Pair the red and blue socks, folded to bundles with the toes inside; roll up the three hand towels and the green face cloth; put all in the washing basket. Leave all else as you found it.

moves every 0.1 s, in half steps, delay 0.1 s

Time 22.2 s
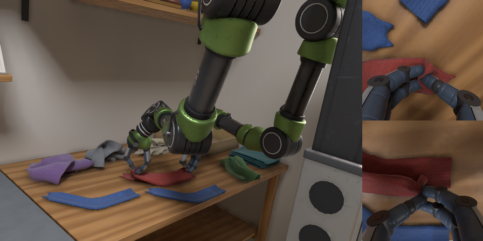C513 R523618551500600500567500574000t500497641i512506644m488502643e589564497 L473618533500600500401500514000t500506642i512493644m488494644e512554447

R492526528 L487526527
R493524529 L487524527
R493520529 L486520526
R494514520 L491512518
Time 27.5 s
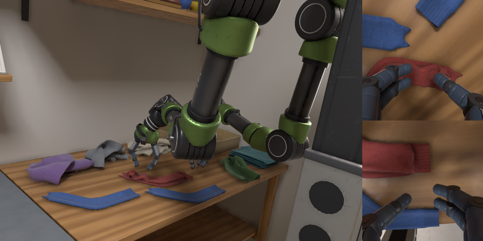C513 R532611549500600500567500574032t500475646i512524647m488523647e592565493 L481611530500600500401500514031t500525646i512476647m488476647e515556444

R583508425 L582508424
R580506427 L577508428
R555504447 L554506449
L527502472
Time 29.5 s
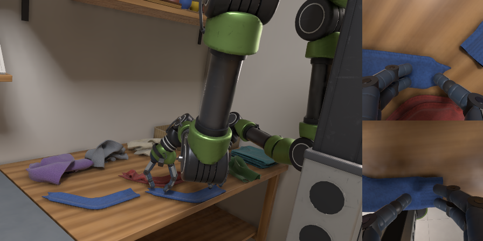C513 R548623534500600500567500574032t500475646i512524647m488523647e605564474 L497623515500600500401500514031t500525646i512476647m488476647e521563427

L501514498
hold
R501502498 L501500498
hold
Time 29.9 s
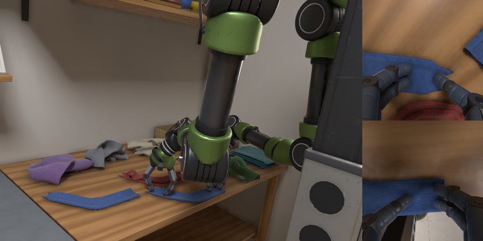C513 R548626534500600500567500574032t500475646i512524647m488523647e605564474 L497626515500600500401500514031t500525646i512476647m488476647e521562427

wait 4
L498498499
R498498499
hold
hold
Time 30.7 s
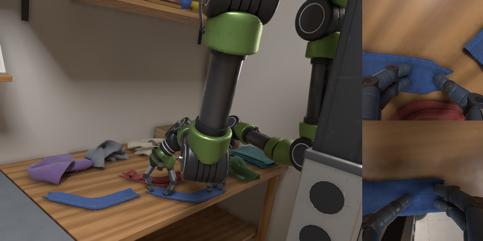C513 R548626534500600500567500574031t500475646i512524647m488523647e605564474 L497626515500600500401500514031t500525646i512476647m488476647e521562427

L501500498
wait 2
R501500498 L501500498
R501502498 L501502498
R501504498 L501504498
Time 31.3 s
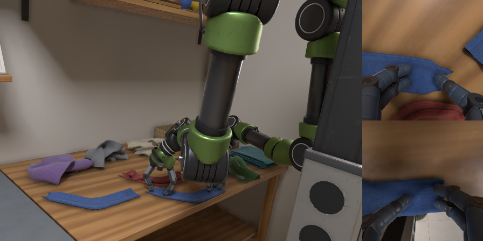C513 R548626534500600500567500574031t500475646i512524647m488523647e605564474 L497626515500600500401500514031t500525646i512476647m488476647e521562427

R501506498 L501506498
R501506498 L499506497
R501508498 L499506497
R499506497t500502500i500499500m500498500 L501506498t500497500i500502500m500502500
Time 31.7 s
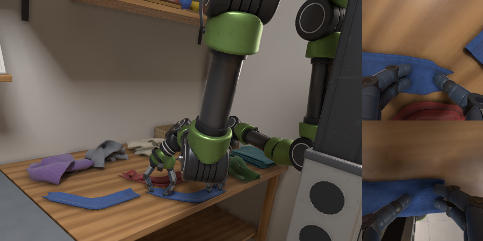C513 R548626534500600500567500574031t500475646i512524646m488523647e605564474 L497626515500600500401500514031t500525646i512477646m488476647e521562427

Rt500507498i500495499m500495499 L504506498t500493498i500505499m500505499
R499504494t500513495i500490497m500490497 Lt500487496i500510498m500510498
R497504493t500520492i500485495m500484495 L507504497t500481492i500515495m500515495
R495502492t500521491i500483494m500483494 L505504496t500481492i500516495m500516495
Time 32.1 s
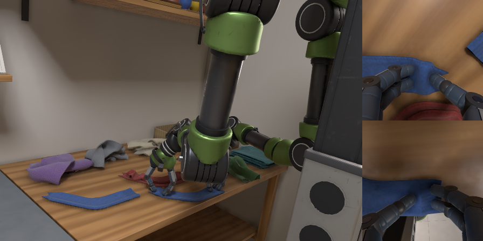C513 R547627534500600500567500574016t500484642i512517645m488517645e605564474 L497627515500600500401500514016t500516643i512483645m488483645e521562427

R495500492t500514494i500488496 L508502495t500488496
R497500493t500507498i500492498m500492498 L508502495i500506499m500506499
R497502493t500503501i500495500m500495500 L508502495t500497501i500504500m500504500
R497504493t500505500i500494499m500494499 L507504497
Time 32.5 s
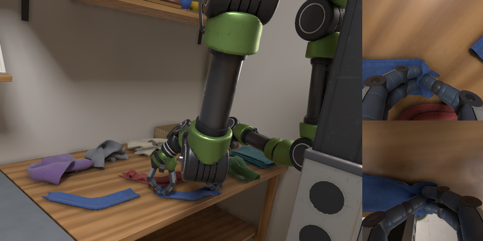C513 R547627533500600500567500574000t500496638i512508642m488508642e605564474 L498627515500600500401500514000t500505639i512491643m488492643e522563426

R497506493 L507504497
R497506493t500507498i500492498m500492498 L507506497t500495498i500506498m500506498
R495506492t500506498i500493498 L508506495i500505499m500505499
R496506491t500510495i500489496m500489496 L508506495t500489495i500509497m500509497
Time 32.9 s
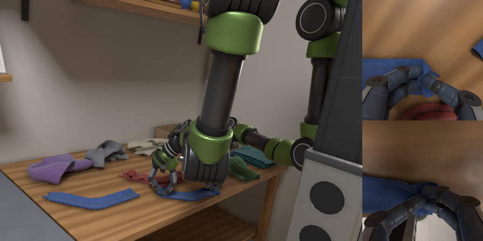C513 R546627532500600500567500574000t500496640i512508644m488508644e605564474 L499627515500600500401500514000t500506641i512493643m488493643e522562426

R496506491m500488496 L508506495t500488494i500510496m500510496
R498504492t500513493i500487494m500487494 L508506495t500485493i500512495m500512495
R497504493i500487494m500486494 L509506496t500485492i500512495m500513495
R497504493t500514493 L508506495
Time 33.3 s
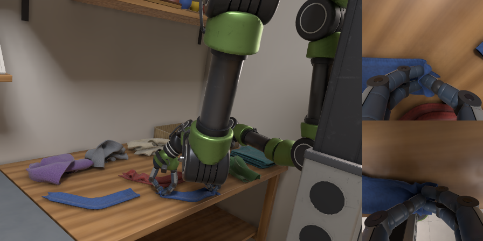C513 R545627531500600500567500574000t500496640i512507644m488506644e606564474 L500627514500600500401500514000t500505641i512494643m488494643e522563426

Lt500484491i500513494m500513494
Ri500486494 L503504495
hold
hold
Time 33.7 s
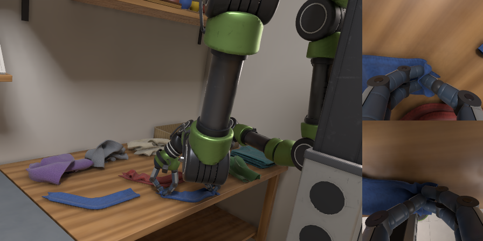C513 R545627531500600500567500574000t500496641i512507644m488506644e606564474 L501627514500600500401500514000t500506641i512494644m488494644e522563426

Rt500514492m500486493
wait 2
R500488496 L500490496
R500472496 L502472494
R498456496 L499456494
R492446495 L494446494
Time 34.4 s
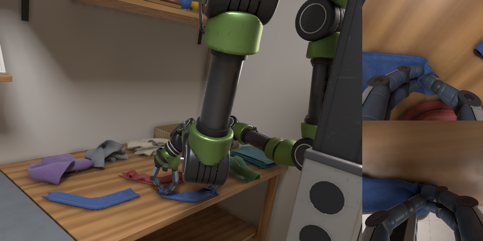C513 R545625531500600500567500574000t500496641i512507644m488506644e606564473 L501625514500600500401500514000t500506641i512494644m488494644e522563426

R483438489 L485438490
R473430487 L474430486
R461428482 L462426481
R453430477 L451430476
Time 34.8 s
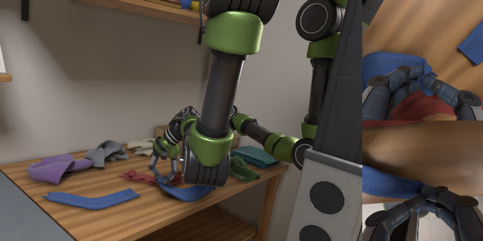C513 R542614529500600500567500574000t500496641i512507644m488506644e607564474 L498614512500600500401500514000t500506641i512494644m488494644e522563424

R442446468 L441446470
R432464461 L432466461
R425482454 L425484454
R420492451 L421494449
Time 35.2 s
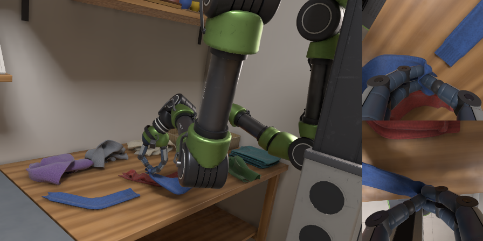C513 R531605524500600501567499574000t500496641i512507644m488506644e605564478 L487605507501600500401501514000t500506641i512494644m488494644e520564422

R417498447 L417498447
R416500449 L417498447
R417500447 L416498449
R419500448 L416498449
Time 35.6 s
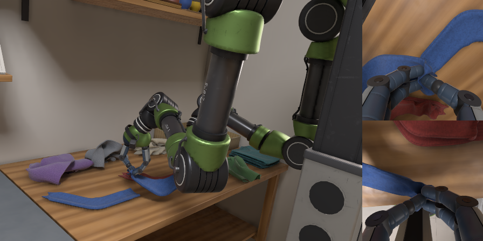C513 R517605516501600500567499574000t500496641i512507644m488506644e601565484 L473605499501600500401501514000t500506641i512494644m488494644e519564417

R418498450 L418500450
R418498450 L418500450
R417498447 L419500448
R417498447 L417498447
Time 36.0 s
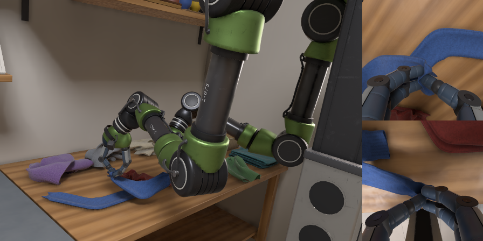C513 R502605507501600500567499574000t500496641i512507644m488506644e594565488 L458605490501600500401501514000t500506641i512494644m488494644e518564414

R417498447 L417498447
R418498450 L416498449
R418498450 L418498450
R418500450 L420500451
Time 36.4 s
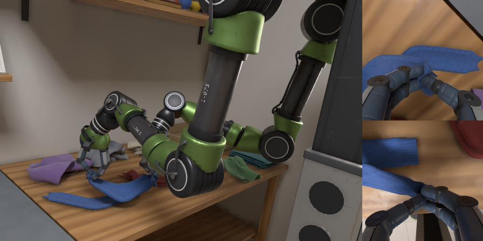C513 R489605499501600500567499574000t500496641i512507644m488506644e583564490 L445605482501600500401501514000t500506641i512494644m488494644e516564414

R424502452 L424502452
R433508457 L433508457
R451518469 L451518469
R470530481 L470530481
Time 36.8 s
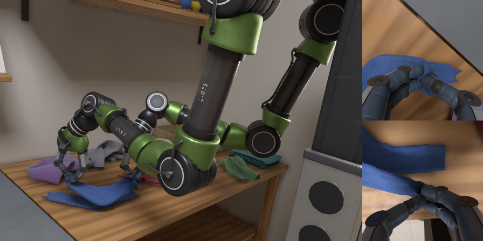C513 R474606490501600500567499574000t500496641i512507644m488506644e572562490 L430606473501600500401501514000t500506641i512494644m488494644e512564415

R487540491 L487540491
R496544500 L496544500
R499546509 L497546508
R498546515 L498544515
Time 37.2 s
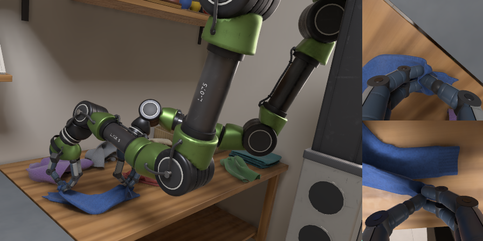C513 R471613489500600500567500574000t500496641i512507644m488506644e568561490 L427613472501600500401501514000t500506641i512494644m488494644e511564415

R493542522 L494542520
R493540526 L494540525
R492536531 L491534530
R490532534 L490530534
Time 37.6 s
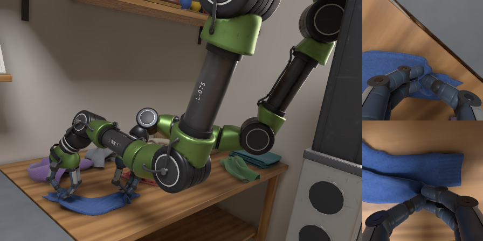C513 R470621493500600500567500574000t500496641i512507644m488506644e567560491 L426621476501600500401501514000t500506641i512494644m488494644e509563417

R489526536 L488526537
R489524536 L489524536
R493516526 L493516526
hold
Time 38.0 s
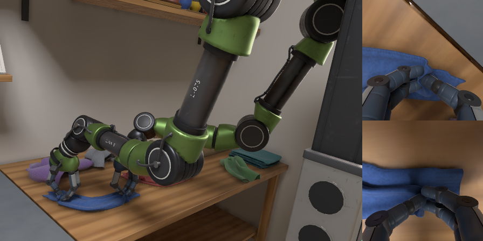C513 R468626499500600500567500574000t500496641i512507644m488506644e564559493 L423626482501600500401501514000t500506641i512494644m488494644e505562421

hold
hold
hold
hold
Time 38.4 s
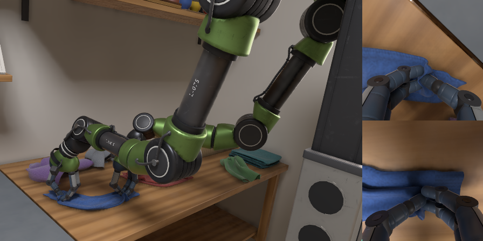C513 R467626500500600500567500574000t500496641i512507644m488506644e563558494 L423626483500600500401500514000t500506641i512494644m488494644e504561422

hold
R503500502 L502498501
hold
hold
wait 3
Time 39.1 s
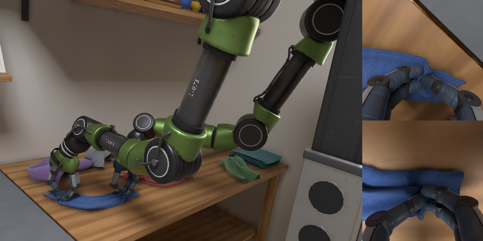C513 R467626500500600500567500574000t500496640i512507644m488506644e563558494 L423626483500600500401500514000t500506641i512494644m488494644e504561422

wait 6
R503494499 L503496499
R503480499 L503480499
R503462499 L504462498
R503450502 L501450498
R504446505 L500446500
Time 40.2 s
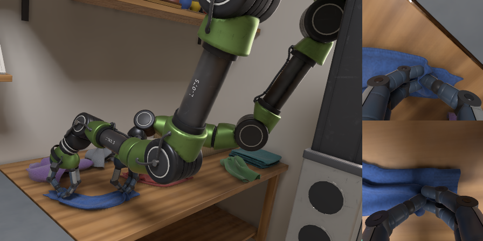C513 R467622500500600500567500574000t500496640i512507644m488506644e563559494 L423622483500600500401500514000t500506641i512494644m488494644e504562422

R504452509 L498450503
R503460514 L495460508
R502480515 L494480510
R501498513 L494498510
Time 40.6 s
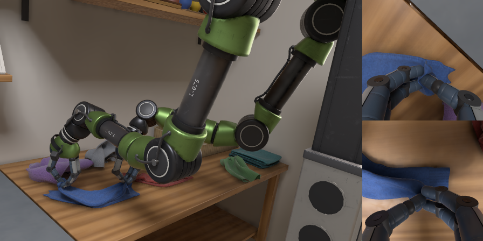C513 R468615502500600500567500574000t500496640i512507644m488506644e564559494 L423615484500600500401500514000t500506641i512494644m488494644e504561422

R501514510 L497514508
R501522510 L497522508
R502528508 L498528506
R501530506 L498528506
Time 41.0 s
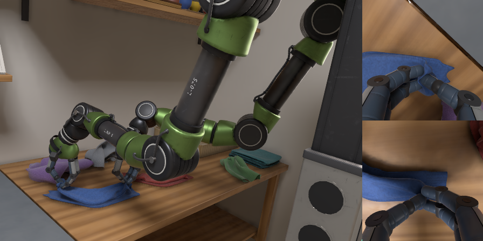C513 R468617504500600500567500574000t500496641i512507644m488506644e563558495 L422617485501600500401501514000t500506641i512494644m488494644e502561424

R501530503 L500530504
R501530503 L500528504
R501528503 L501528503
R501528506 L501526503
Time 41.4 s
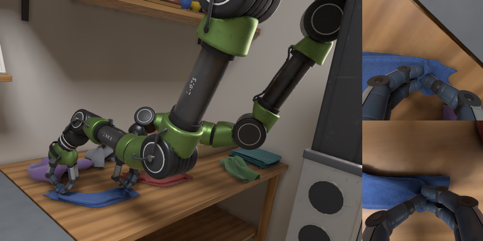C513 R467622505500600500567500574000t500496641i512507644m488506644e563558495 L421622486500600500401501514000t500506641i512494644m488494644e501560425

R501518503 L501518503
hold
hold
L503500499
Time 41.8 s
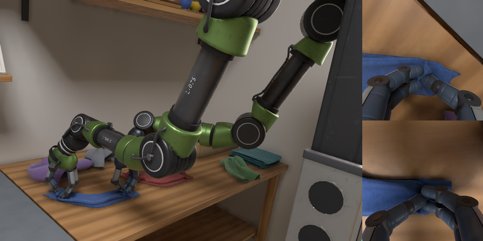C513 R467626505500600500567500574000t500496640i512507644m488506644e562558496 L421626487500600500401500514000t500506641i512494644m488494644e501560425

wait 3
R503500502t500510495i500489496m500489496 L500498500t500487494i500510496m500510496
R505498503t500509496i500491496m500491496 L498498499t500488495i500509496m500509496
R507498504t500504499i500494498m500495498 L496498500t500493497i500506498m500506498
Rt500495502i500503500m500503500 L496498500t500503502i500498501m500497501
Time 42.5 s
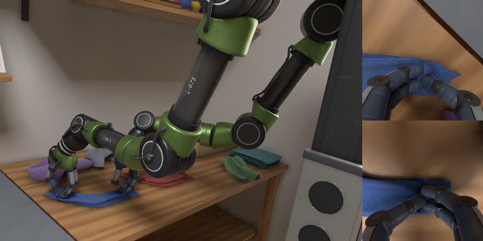C513 R467626506500600500567500574000t500496641i512507644m488506644e562558496 L420626487500600500401500514000t500505642i512493644m488494644e501560425

R505498503t500488504i500508502m500509502 L496496500t500510503i500492502m500492502
R505498503t500487504i500509502m500510502 L496496500t500512504i500490502m500490502
R507498504t500488503i500509502m500510502 L496498500t500512503i500490502m500490502
R507498504t500494501i500506501 L496498500t500507501i500494501m500494501
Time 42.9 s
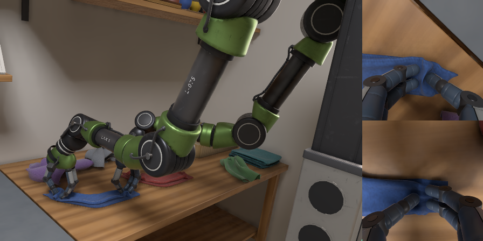C513 R468626506500600500567500574011t500485645i512514646m488513646e562558496 L419626487500600500401500514012t500515645i512486646m488486646e500560426

R507498504t500495500i500506500m500506500 L496498500t500505500i500495500m500495500
R505500503t500496500 L496498500t500504500i500496500m500495500
R505500503t500495500i500505500m500505500 L496498500t500504500i500495500m500495500
R507500504t500496500i500504500m500505500 Lt500504500i500496500m500496500
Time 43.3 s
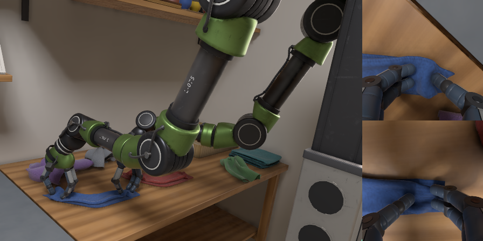C513 R469626507500600500567500574022t500480645i512519646m488519646e563558496 L418626487500600500401500514023t500521645i512481646m488481646e499559426

R507498504t500495500i500505500m500505500 L497498501t500504500i500495500m500495500
R507498504 L497498501
Lt500502500
R504496500t500498500i500502500m500502500 L500496500t500502500i500498500m500498500
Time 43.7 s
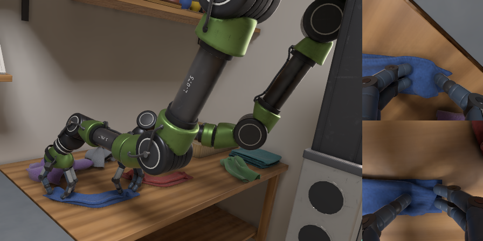C513 R469626508500600500567500574033t500474645i512524646m488524646e564558496 L417626487500600500401500514032t500525646i512476646m488476646e499559427

R503484499 L501484498t500502500i500498500
R503470499t500498500i500503500m500503500 L501470498t500503500i500497500m500497500
R500460500i500502500 L503460499
R500456500t500497500i500503500m500503500 L503456499t500503500i500497500m500497500
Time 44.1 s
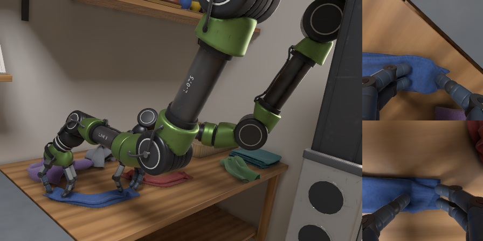C513 R470623508500600500567500574037t500472645i512526646m488526646e564559496 L417624487500600500401500514037t500528646i512474646m488474646e499559427

R501456498 L503454499
R503458499 L503458499t500501500
R503470499 L503470499
hold
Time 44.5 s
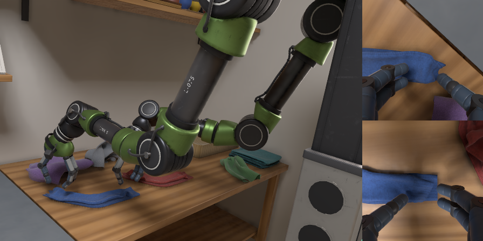C513 R470616508500600500567500574042t500470645i512529646m488529646e565559496 L417616487500600500401500514042t500530646i512471647m488471646e499559426

hold
hold
L500498500
hold
R510496506t500501500i500499500m500499500 L499504502t500498500i500501500m500501500
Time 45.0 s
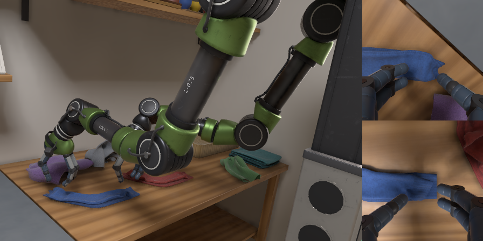C513 R470614508500600500567500574042t500470645i512529646m488529646e564559496 L417614487500600500401500514042t500530646i512471647m488471646e499559426

R522492521t500506499i500495499m500495499 L495518504t500493498i500505499m500505499
R535490534t500501500i500499500m500499500 L493528507t500495500i500505500m500505500
R541490540t500508498i500493499m500494499 L490534508t500499500i500501500m500501500
R544490542t500501501i500499501m500498501 L493532507t500493498i500506499m500505499
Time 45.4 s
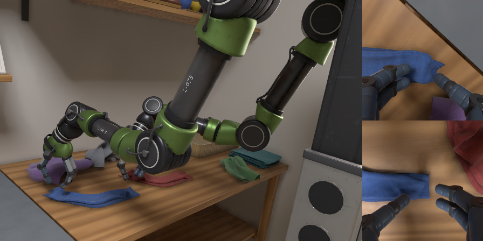C513 R473613512500600500567500574037t500473645i512527646m488527646e566559497 L416618488501600500401501514033t500525645i512475646m488475646e498559427

R542490541t500505499i500496499m500496499 L495530504t500499500i500502500m500501500
R542492541t500498501i500501501m500501501 L500528500t500495499i500504499m500504499
R543494540 L500524500t500503502i500499501m500500501
R534496532 L501518498
